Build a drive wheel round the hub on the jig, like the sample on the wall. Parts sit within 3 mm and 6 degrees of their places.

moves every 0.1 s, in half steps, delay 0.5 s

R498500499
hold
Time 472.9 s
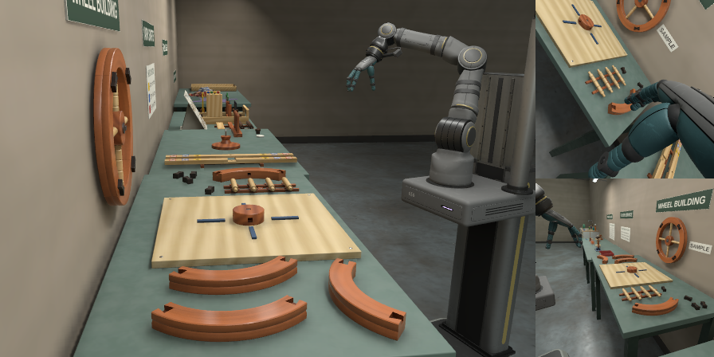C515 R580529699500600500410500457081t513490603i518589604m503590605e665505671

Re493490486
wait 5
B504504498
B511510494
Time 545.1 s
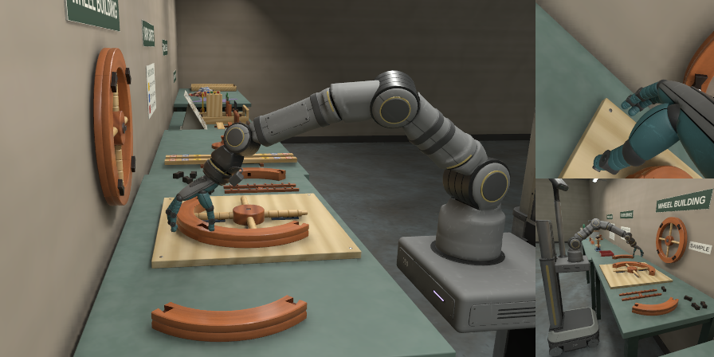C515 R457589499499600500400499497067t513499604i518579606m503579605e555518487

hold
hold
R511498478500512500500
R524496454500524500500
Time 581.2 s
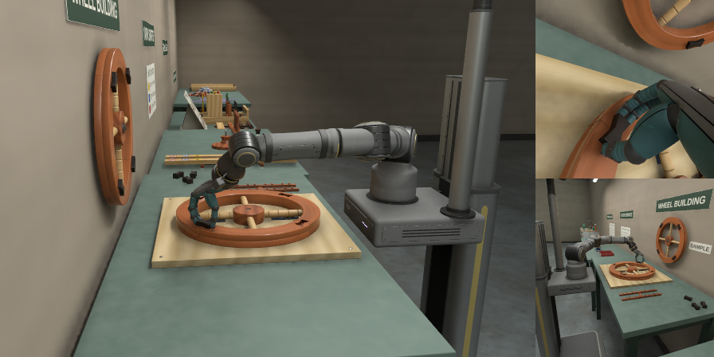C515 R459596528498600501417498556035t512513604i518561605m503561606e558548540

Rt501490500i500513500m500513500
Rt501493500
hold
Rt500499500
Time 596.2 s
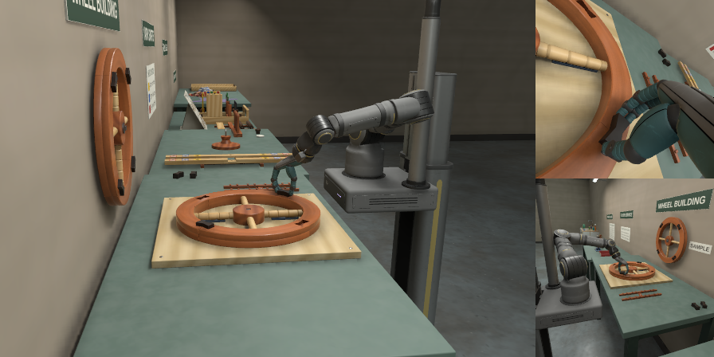C515 R508595595499600501421499562034t513515604i518561605m504562605e603535610

Rt500499500i500502500m500502500
Rt500499500i500502500m500502500
R497496503t500498500i500502500m500503500
R495474506t500493500i500508500m500508500
R484452515500498500500t500494500
R458450543499496502500t500497500
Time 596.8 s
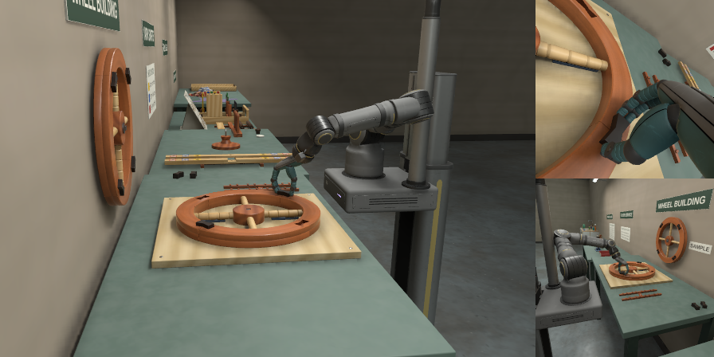C515 R508596595499600501421499562038t512512604i518562605m504563606e603535610

R428466573497494503500
R402486600496494502500
R388496612495492503500
R383498618495490503500
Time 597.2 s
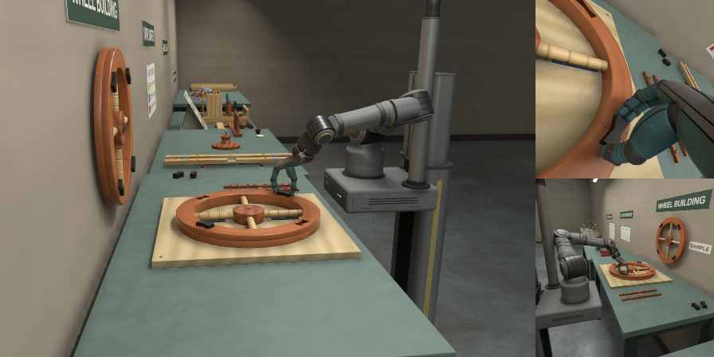C515 R508595595499600501421499562044t512510604i518566606m504567606e603535610

R381498621496490505500
R381498621496490505500
R381500621496492505500
R381500621495490506500
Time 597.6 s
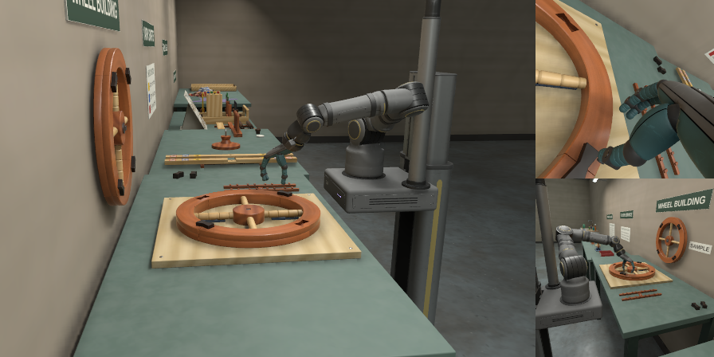C515 R499589604498600499420499560053t512507604i518571605m504572606e597529611

R381498621495490506500
R379498623493490505500
R379498623493492505500
R379498623493492505500
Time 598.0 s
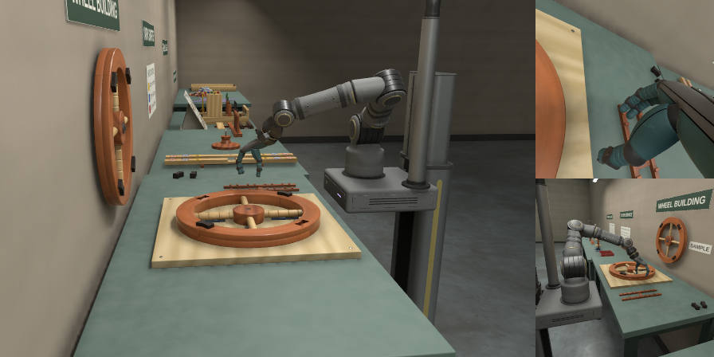C515 R480588623497600497417500555053t512507604i518571605m504572606e580521613

R381498621493490505500e384518587
R381498621493490505500e388534591
R381500621493490505500
R381508621493490505500
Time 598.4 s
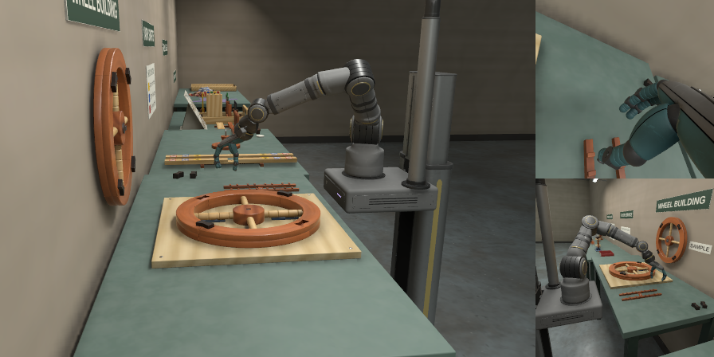C515 R460589643496600494414500551053t512507604i518571605m504572606e559516622

R383518618495490503500
R395538605495492503500
R414556587495492503500
R443568556495494503500
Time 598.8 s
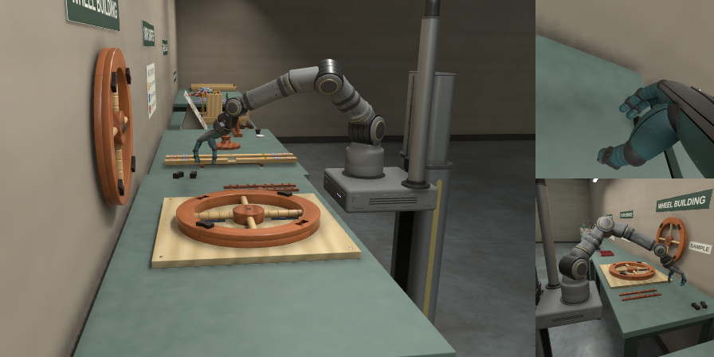C515 R441588662495599490412500547053t512507604i518571605m504572606e539517636

R470568532
R488550511
R496528502
hold
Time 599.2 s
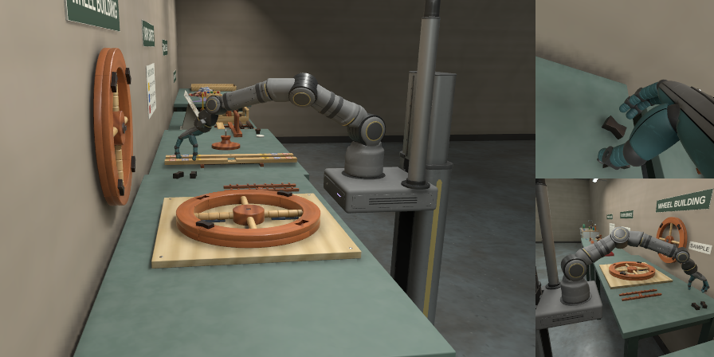C515 R422591681494599487409500542053t512507604i518571605m504572606e523530654

hold
R500500500
hold
hold
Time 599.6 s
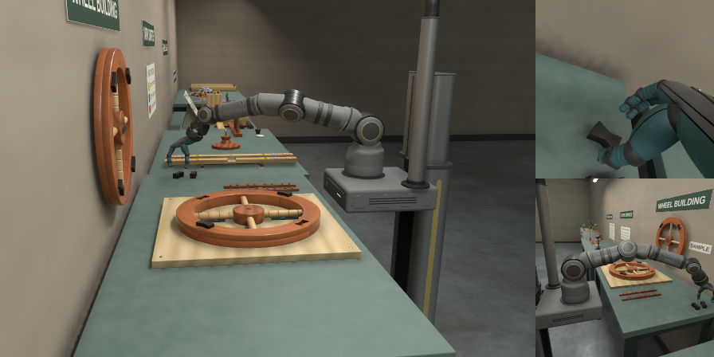C515 R414601689494599485408500540053t512507604i518571605m504572606e516543664

hold
hold
R501500498
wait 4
R502510501499498502500t500506500i500495500m499495500
R502522501
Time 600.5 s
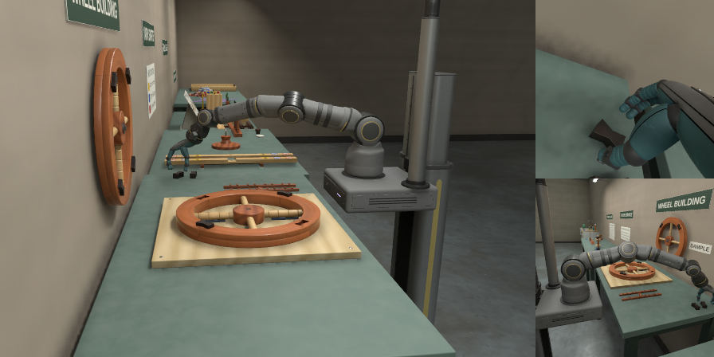C515 R414602689493599485408500540053t512507604i518571605m504572606e516543664

R502526501t500506500i500495500m500495500
R500522500t500505500i500495500m500494500
R500514500t500504500i500495500m500494500
Rt500504500i500495500m500494500
Rt500504500i500494500m500494500
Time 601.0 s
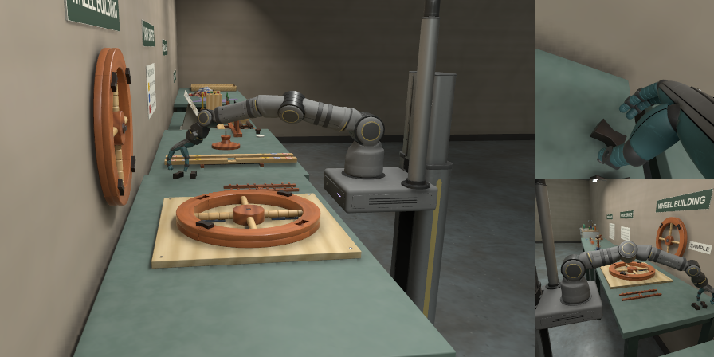C515 R414603688493599485408500539051t512508604i518570605m504571606e516543664

Rt500504500i500494500m500494500
Rt500504500i500494500m500494500
Rt500504500i500494500m500494500
Rt500504500i500494500m500494500
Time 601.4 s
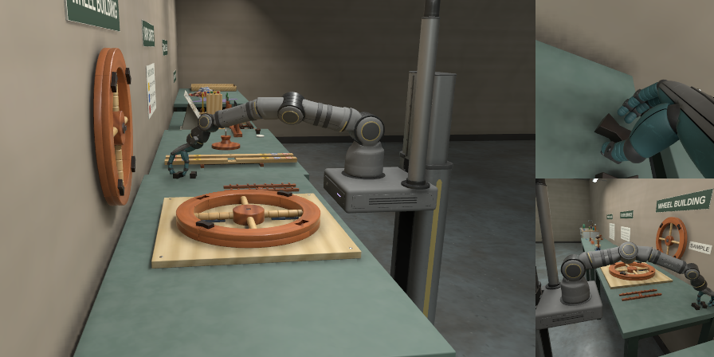C515 R414607688493598484408499539037t512514604i518564606m503563606e516544665

Rt500504500i500494500m500494500
Rt500505500i500494500m500495500
Rt500505500
Rt500505500m500498499
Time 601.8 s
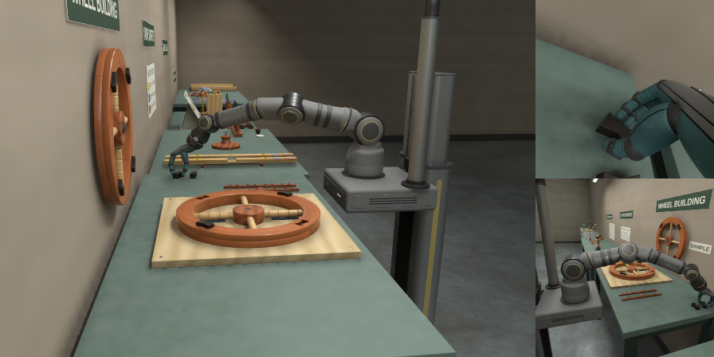C515 R414607688493598484408499539025t513519604i518557606m503556606e516544665

Rt501512496i499491496m500495497
Rt502523490i499484492m501491495
Rt503528487i499481491m501489495
hold
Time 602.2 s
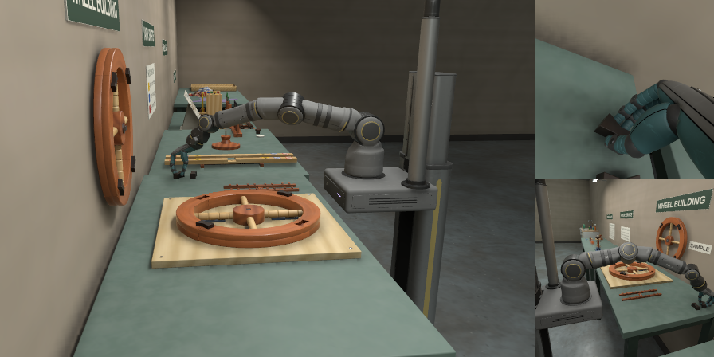C515 R414607688493598484408499539014t513523605i518550606m503549606e516544665

Rt504530485i498481490m500488494
R500484500
R500458500t503527488i501482491m500490495
R503430487499502502500t503525489i500483492
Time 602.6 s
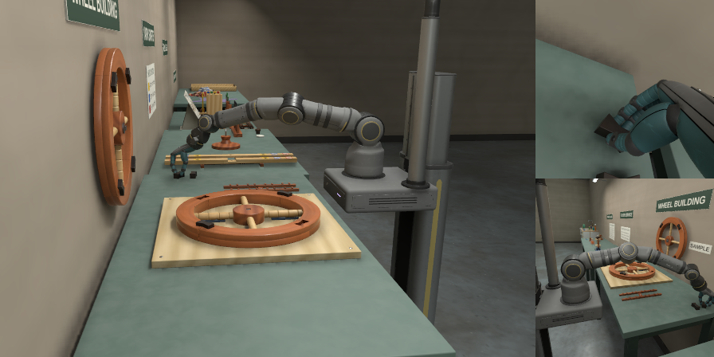C515 R414607688493598484408499539009t513526604i518547605m503548605e516544665

R506410463500504503500t502523490i500484493m500491495
R512410428499506504500t502521492i499486494m500491496
R517424393500508506500t501520492i499487494m499492496
R524448367500510506500t501518493i500488494e541454395
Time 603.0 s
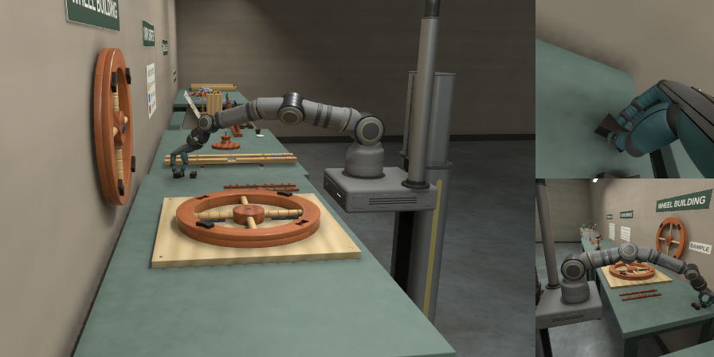C515 R414607688493598484408499539008t513527604i516547605m504547605e516544665

R528468352500510506500t501518494i499489495m500493496
R534484346500510506500
R539492346500510506500t502521492i499487494m501493496
R544496347500510506500t502523491m500492496
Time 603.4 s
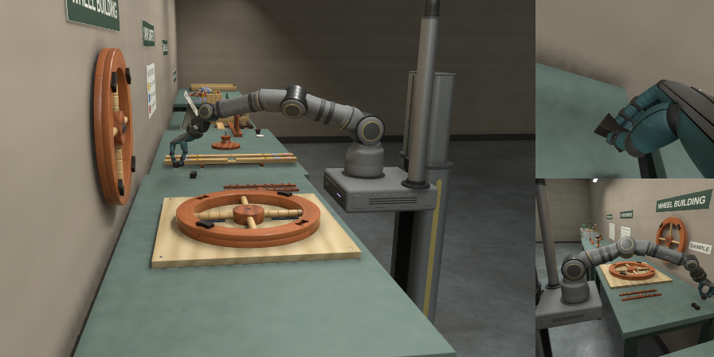C515 R415594683491598484409498540008t513527604i517547605m504547605e519537660

R548498348500510506500t502524490i499486494m500491496
R551500351500510506500t502526489i500484493
R554500350502510507500e567528408
R558500352502510507500i500483492m500490495e571536413
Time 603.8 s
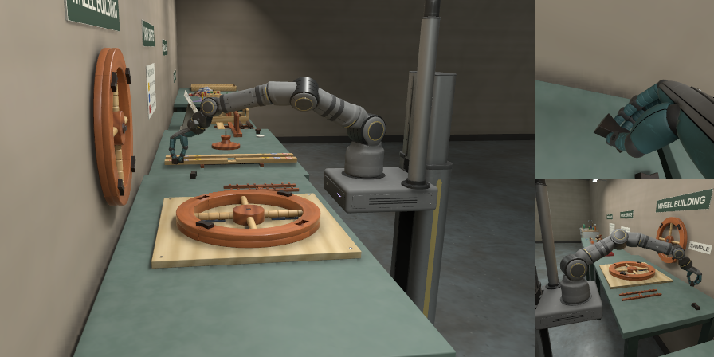C515 R419587661487598485411495545009t513526604i518546605m504547605e526530643

R564500354502510507500t502524490m500491496e571540422
R567500357500510506500e569542433
R571500361500510506500t501522491i501484493m501492496
R569500369500510506500t501521491i500486493m501493496
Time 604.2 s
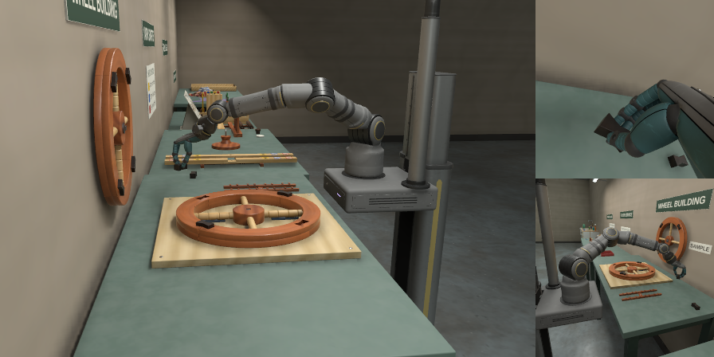C515 R427587636482597486414492550008t513526604i516547605m504547605e536530627

R566504382500508506500t500520492i501486494
R553514409500508506500t500519493m501494497
R537528439t500521492m501493497
R519534469
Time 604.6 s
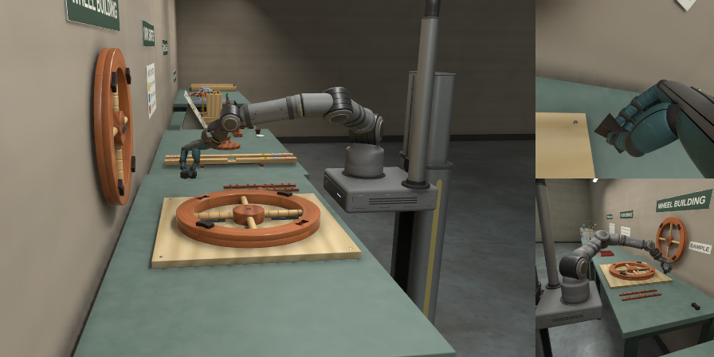C515 R437587611478597488417488555008t513527604i516547605m502547605e548536614

R508524488
hold
hold
Rt501520493i499488495
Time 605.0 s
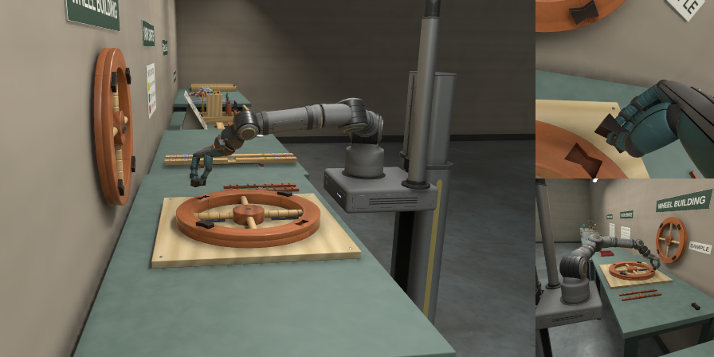C515 R447588591474596490421485559008t513526604i517547605m503547605e557542607

hold
hold
hold
hold
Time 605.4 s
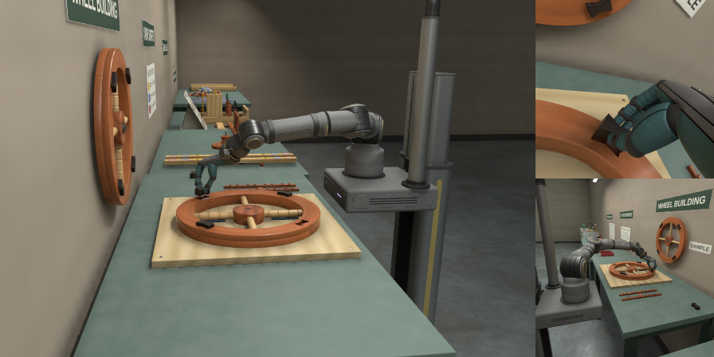C515 R450592587473596490422484560009t512526604i517547605m503548606e558546605

R499500504t501519493
hold
hold
hold
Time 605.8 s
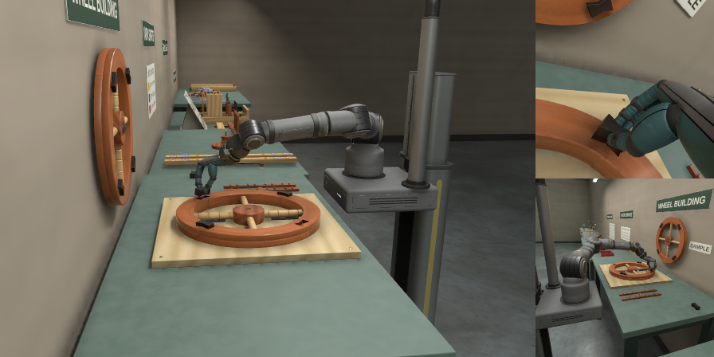C515 R450592587473596490422484560009t512526604i516547605m503548606e558546605

hold
R499502502500494506500
R499508502502488510500
R499510502502488510500
R500510503
R500508503
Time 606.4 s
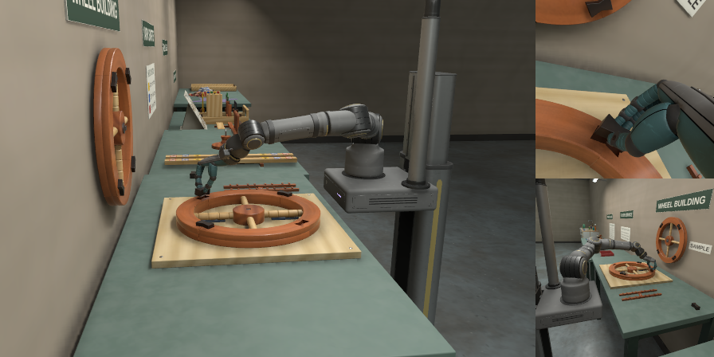C515 R450592587473596490422484560009t512526604i516547605m503548606e558546605

R502504501502500501500
R500502500507500495500
R498500499512500492500
R500500497511500491500
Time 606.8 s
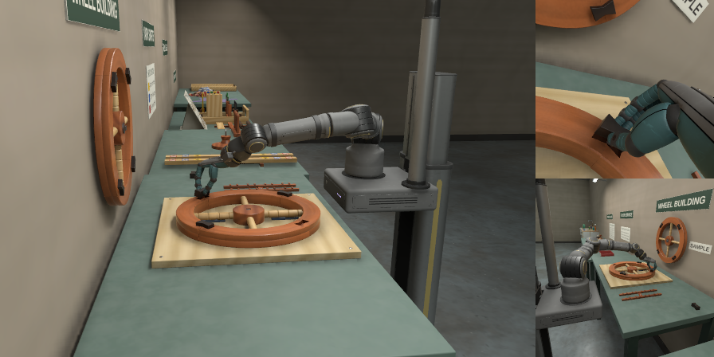C515 R450593587469595489419480556009t512526604i516547605m503548606e560546605

R503502497504500493500
R503502500497500492500
R499502502491500486500
R496502505486500483500
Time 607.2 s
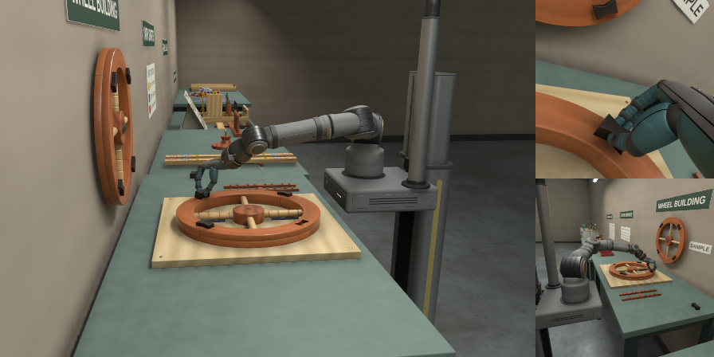C515 R450594587470595491419479555009t512526604i516547605m503548606e561546604

R493502505486500480500
R495504506488500484500
R495504506
R496502505
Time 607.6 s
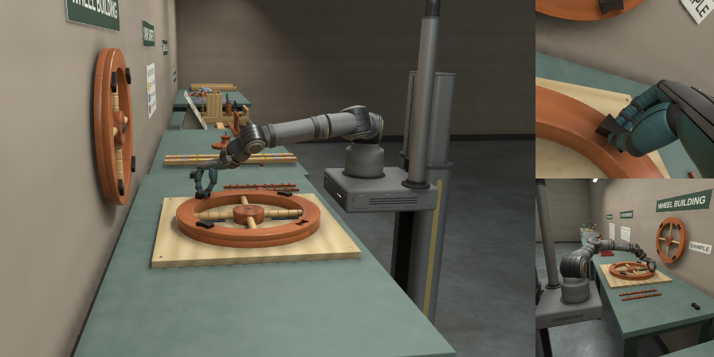C515 R450595587474596493418482555009t512526604i516547605m503548606e559547605

hold
hold
hold
Rt500510497i501493498m500496498
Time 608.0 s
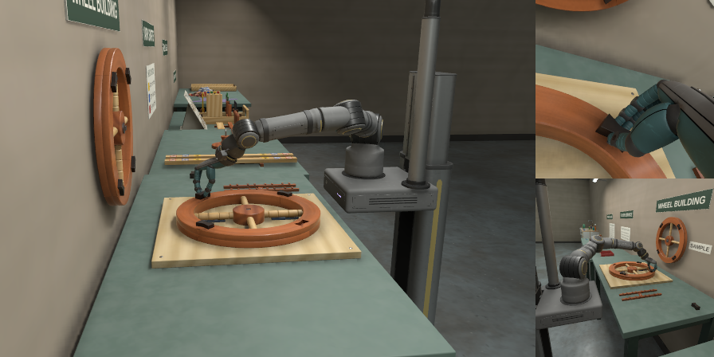C515 R450596587484598486417494556009t512526604i516547605m503548605e554543608

Rt499500500i500499500m500499500
Rt500499500i500501500m500501500
Rt500499500i499502500m500502500
Rt500499499i499503499m500503500
Rt500498499i500503499m500504500
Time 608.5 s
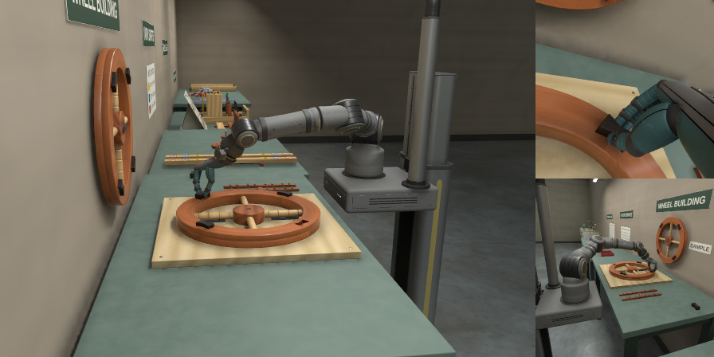C515 R450596587485598486417495556009t512526604i516547605m503547605e553543608

Rt500493500i500510500m500512500
Rt501488501i501515501m501516500
Rt501485501i501518501m501522499
Rt501483500i501519500m500520500
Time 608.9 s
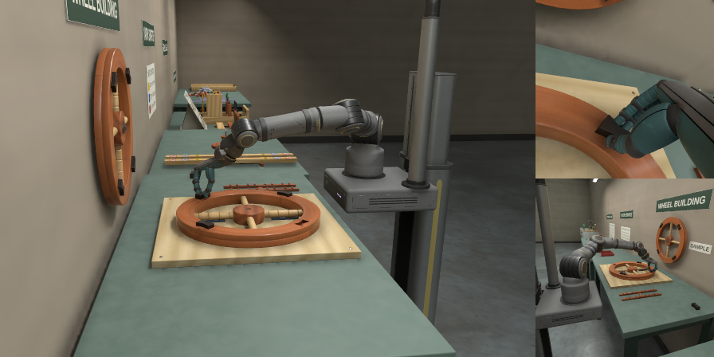C515 R450596587485598486417495556013t512523604i516549605m503548605e553543608

Rt500485499i501514499
Rt500493500i501508500m500506501
Rt500498500m500501500
hold
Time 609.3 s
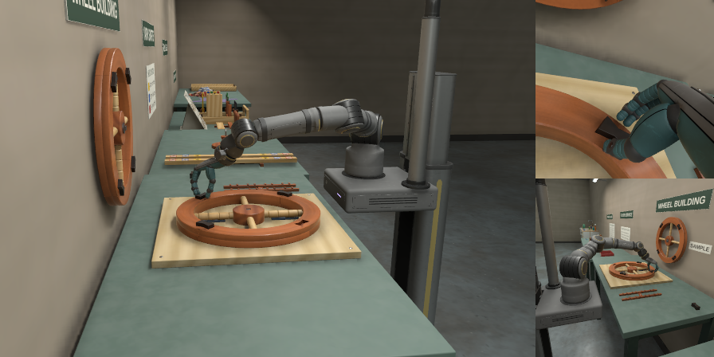C515 R449596587485598486417495556033t512515605i516561605m503562605e553543608

R499486504
R498462511500504500500
R493450539500510500500
R483460581500520500500
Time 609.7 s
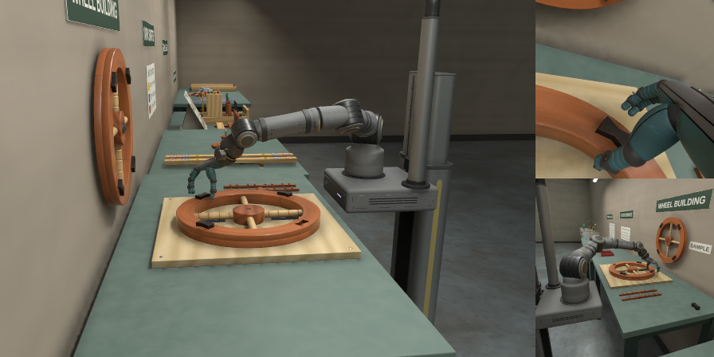C515 R449596587485598486417495556065t513500605i518577605m504578605e553543608

R474478621500530497500e488486514
R469492648500538497500e477494514
R467498660500540497500e467498519
R467498665500542497500e461500524
R466500667500542497500
